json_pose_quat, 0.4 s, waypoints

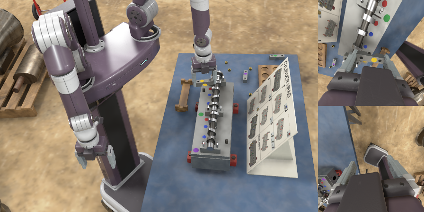R 283 -334 231, 1 0 -100, -79 -61 0, 94. L 315 246 208, 0 -1 -100, -71 -71 1, 75. Base. Camera 1013 -668 1196, -53 48 -69, 75 65 -12
{"right": {"position": [0.283, -0.334, 0.231], "rotation": [0.001, -0.897, 0.443, -0.003], "gripper": 0.094}, "left": {"position": [0.315, 0.246, 0.208], "rotation": [0.005, 0.923, -0.384, 0.004], "gripper": 0.075}, "base": [0.000, 0.000, 0.000]}

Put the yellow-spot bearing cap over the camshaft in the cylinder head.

{"right": {"rotation": [0.000, -0.897, 0.442, -0.003]}, "left": {"position": [0.317, 0.328, 0.212], "rotation": [0.001, 0.870, -0.493, 0.001], "gripper": 0.064}}
